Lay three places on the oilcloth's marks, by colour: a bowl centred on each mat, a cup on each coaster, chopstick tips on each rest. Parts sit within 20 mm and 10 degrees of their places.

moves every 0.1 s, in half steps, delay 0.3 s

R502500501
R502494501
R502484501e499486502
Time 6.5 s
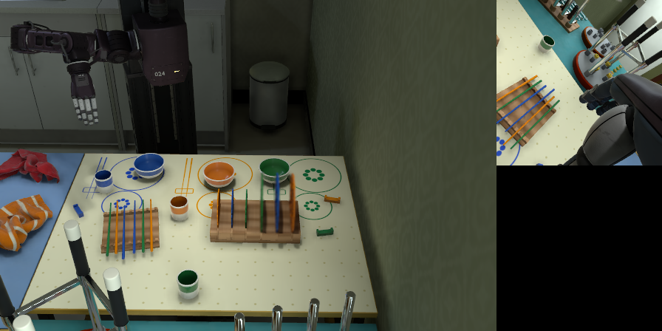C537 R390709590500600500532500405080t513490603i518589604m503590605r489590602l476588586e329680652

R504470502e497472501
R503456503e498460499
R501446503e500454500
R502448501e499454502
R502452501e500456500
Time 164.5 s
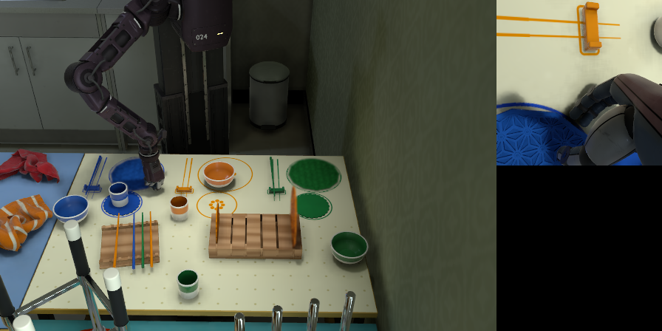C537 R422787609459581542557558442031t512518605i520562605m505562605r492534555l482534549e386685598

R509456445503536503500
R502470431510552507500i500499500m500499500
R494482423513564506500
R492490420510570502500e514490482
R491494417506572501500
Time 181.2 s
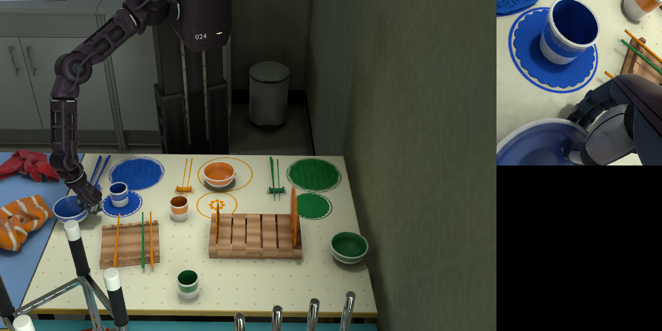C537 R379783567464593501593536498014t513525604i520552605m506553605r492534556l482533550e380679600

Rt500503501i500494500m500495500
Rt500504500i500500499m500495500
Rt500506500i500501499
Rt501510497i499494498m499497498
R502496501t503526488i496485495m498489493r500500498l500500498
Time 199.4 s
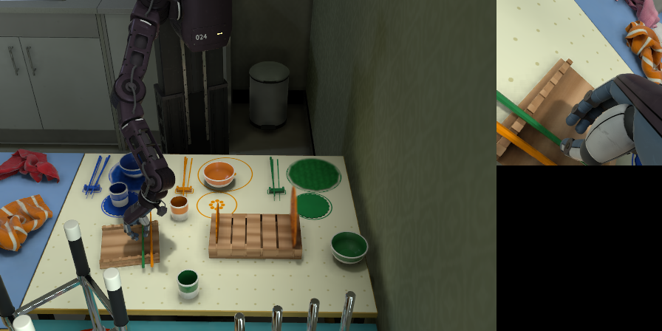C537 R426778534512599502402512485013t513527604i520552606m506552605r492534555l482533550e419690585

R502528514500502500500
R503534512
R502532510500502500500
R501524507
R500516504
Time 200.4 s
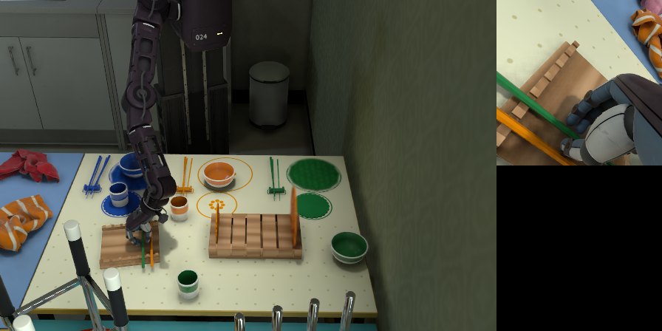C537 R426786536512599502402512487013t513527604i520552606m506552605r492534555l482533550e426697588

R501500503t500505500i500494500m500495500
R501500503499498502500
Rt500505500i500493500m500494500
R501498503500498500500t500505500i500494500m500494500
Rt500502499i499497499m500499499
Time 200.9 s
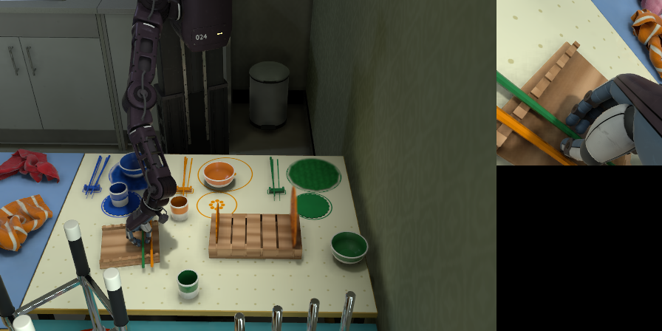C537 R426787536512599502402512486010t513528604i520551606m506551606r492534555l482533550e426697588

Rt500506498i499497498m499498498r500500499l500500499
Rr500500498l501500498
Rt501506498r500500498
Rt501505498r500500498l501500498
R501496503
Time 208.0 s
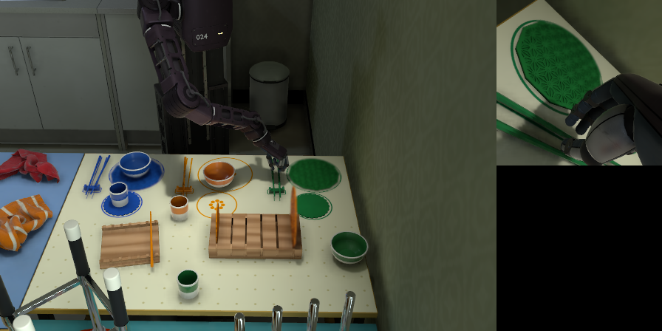C537 R527780617497600494598501480012t512527604i520552605m505551605r491534553l482533548e454701596

R414468412501576507500r500500501e433488484
R413480414501576507500e439492490
R411492415499578506500e443496497
R410498417498578505500e451494498
R407500418496578505500e467474485
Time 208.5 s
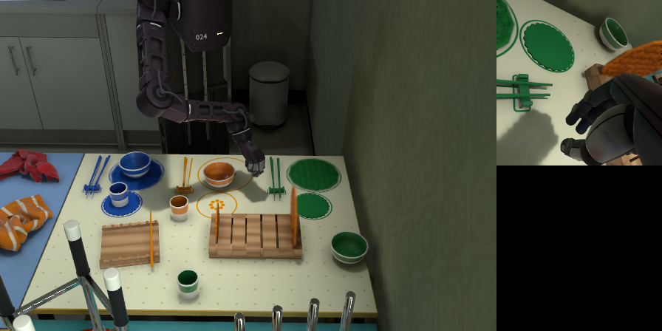C537 R506768595490599502567508426013t512527604i520552605m505552605r491534555l482532550e436696588

R408500420495578502500e487448470
R409500423493578501500e497438466
R409500425492576503500e499444473
R408500427492576503500e503448477
R408502431490576502500e508456482
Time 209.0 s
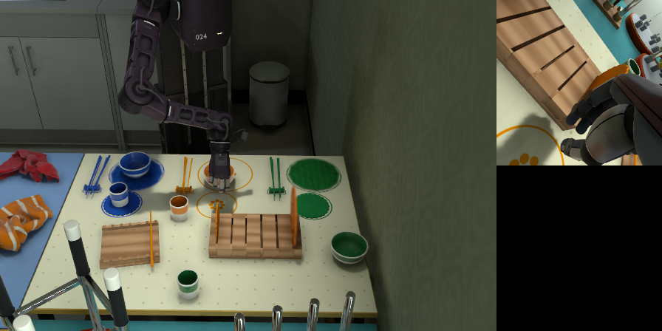C537 R481767573490599508503508400013t512527604i520552605m505552605r491534555l482532550e425690584

R411510434490576502500e506478492
R414518438490576502500e499504502
R416526443488572501500e498524510
R419532447488568503500e504536515
R424532454489564504500e517540516
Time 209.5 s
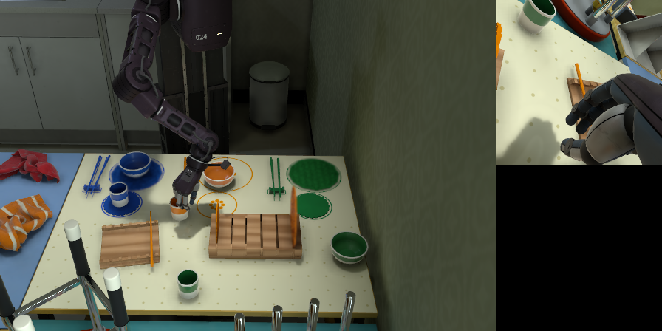C537 R457768554494600506438501422013t512527604i520552605m505552605r491534555l482532550e425679579

R434528460490556502500
R452520470492542503500
R469514482495526502500
R484506491497512503500
R494500499497504501500
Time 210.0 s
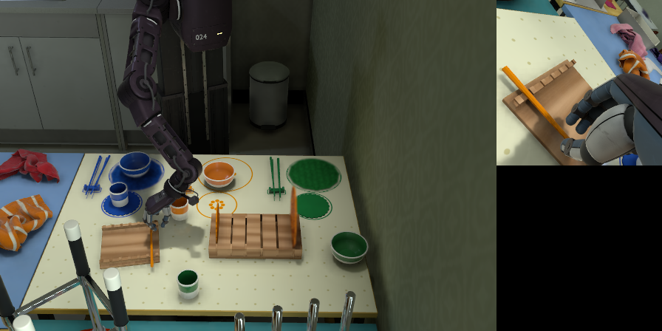C537 R436776540494600500404495472013t512527604i520552605m505552605r491534555l482532550e428687583

hold
hold
R502498501
hold
R502506501t500498500i500502500m500502500
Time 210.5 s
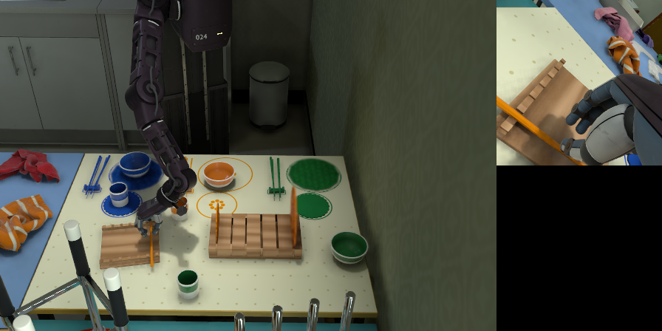C537 R432778537493600499401493484013t512527604i520552605m505552605r491534555l482532550e431691584

R502522501500502500500
R504532502
R503534503500502500500
R500524504
R500510504
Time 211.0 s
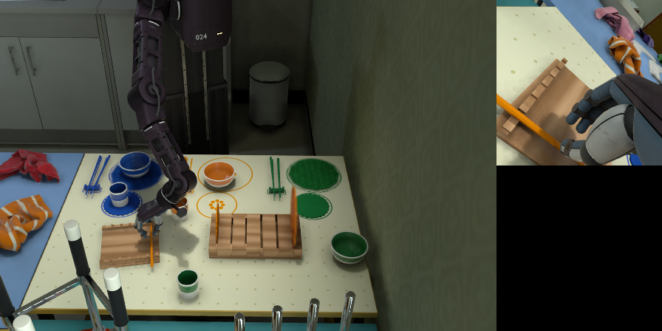C537 R432780536493600499401493485015t512525604i520554605m505553605r491534555l482532550e434693586

hold
hold
hold
hold
hold
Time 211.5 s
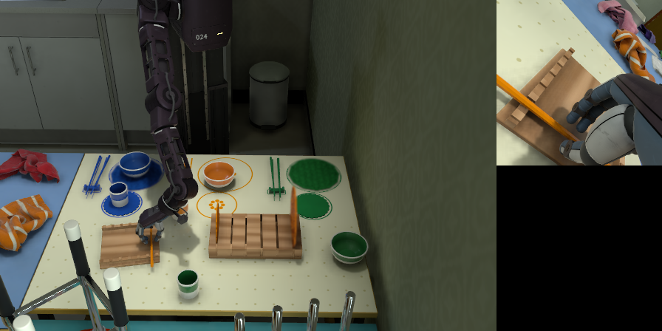C537 R432785537493600499401493486017t512525604i520554606m505554605r491534555l482532550e443700592

R497502501503502488500
R495504502505502474500
R495504502503502473500
R497504501503502479500
hold
hold
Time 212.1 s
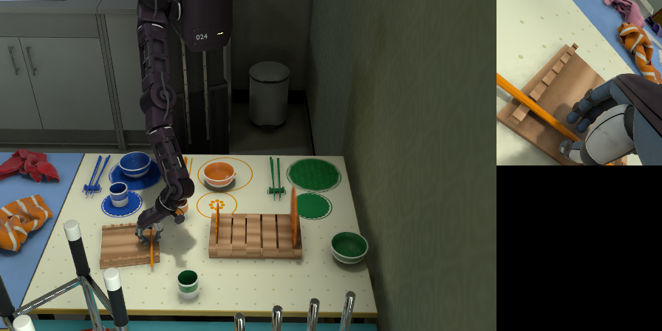C537 R432786537502600501401502486017t512525604i520554606m505554605r491534555l482532550e436698589

hold
hold
hold
hold
R500498504
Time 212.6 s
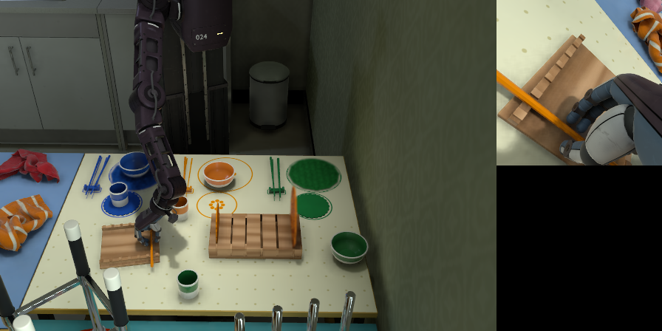C537 R432787537511599502401511487017t512525604i520554606m505554605r491534555l482532550e432697588

R500496504
hold
hold
hold
R503500503500498500500t500505500i499494500m500495500
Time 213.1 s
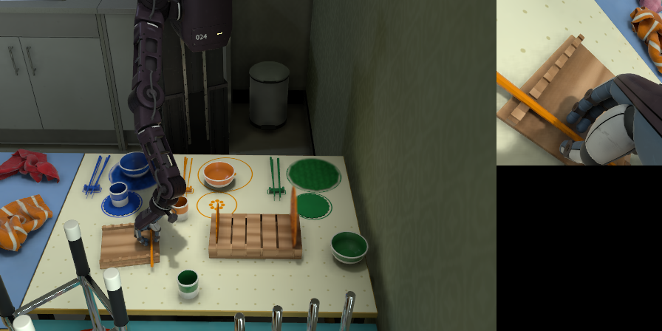C537 R432786537511599502401511487017t512525604i520554606m505554605r491534555l482532550e431696588

hold
R501500503500496500500t500505500i500494500m500495500
Rt500505500i500494500m500494500
Rt500505500i500494500m500495500
Rt501500500
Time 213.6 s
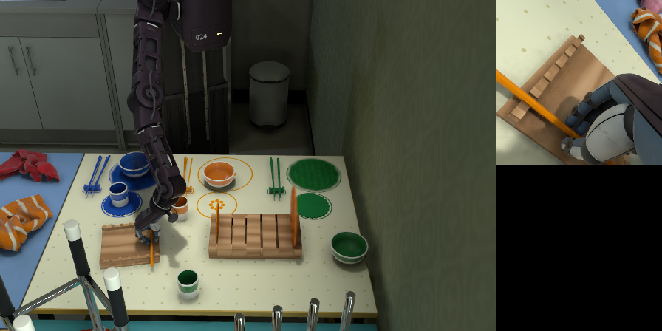C537 R432787537511599502402511486008t512529605i520549606m505550606r491534555l482532550e431696588

Rt501505498i499497498m500498498r500500499
Rr500500498l501501498
Rt500509498i499497499m500497499
R501496503t500507498r500500498
R501482503i499495499r500500498l500500498
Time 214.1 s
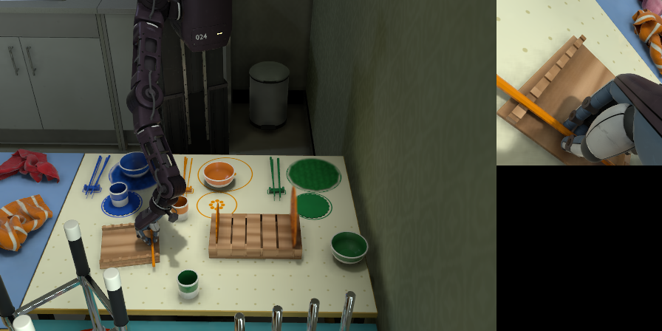C537 R432787537511599502402511485003t513530605i520545606m505546605r491534555l482532550e430696588

R499466502
R499458502e461458479
R501460503
R501468503
R501478503
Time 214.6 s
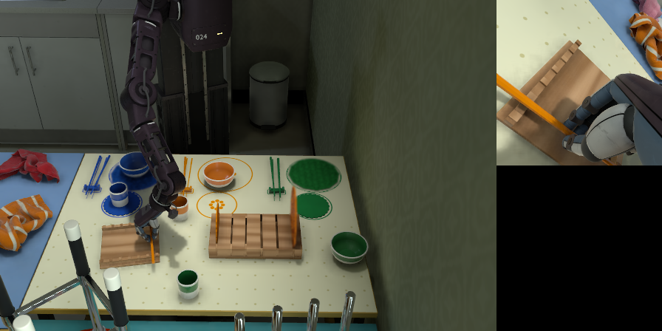C537 R432782537511599502402511485002t512530605i520545606m505546606r492534552l482533546e426693586

R502488501
R502494501
hold
R501498503
R500498504499496497500
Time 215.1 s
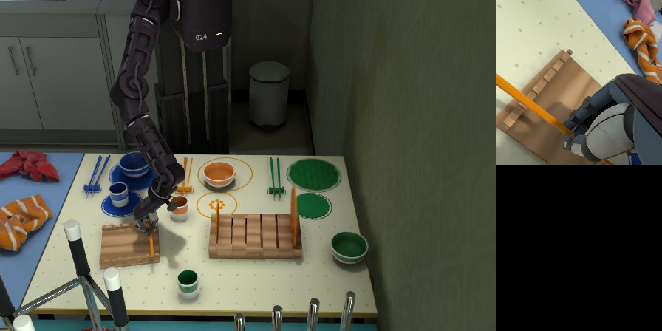C537 R432776537511599502402511485002t512530605i520545606m505546606r492534552l482533546e421687583

R504490517501482494500
R508484532502468490500
R510478546506454485500
R513474554509446484500
R515474559511442485500e437462509
R517476560511438485500e442464512
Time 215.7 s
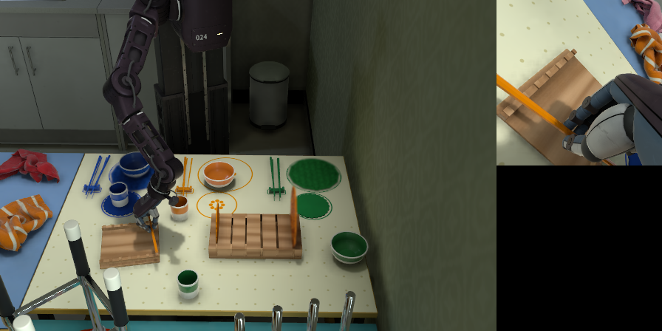C537 R433775540515599504405515473002t512530605i520545606m505546606r492534552l482533546e415683583

R519484561512436488500e456476511
R520490564513438490500t502507499i500496499m500496498r500501499e467484510
R520496564511438494500e477486507
R521500566509438495500
R523502567510436498500
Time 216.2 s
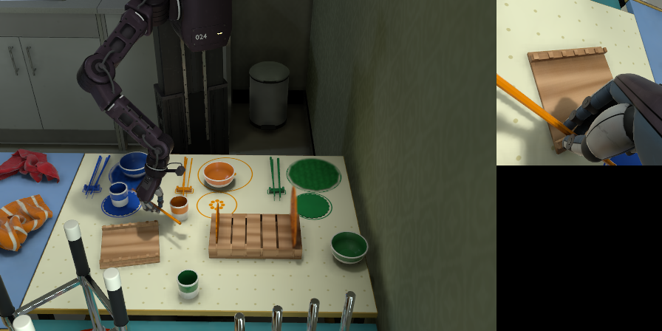C537 R437769555520595523434531431002t512530605i520545606m505546606r492534552l482533546e399675585

R521502566509436500500
R522502569504436500500
R522502569500438500500
R522502569496438500500e494516508
R522502569492438499500e496518509
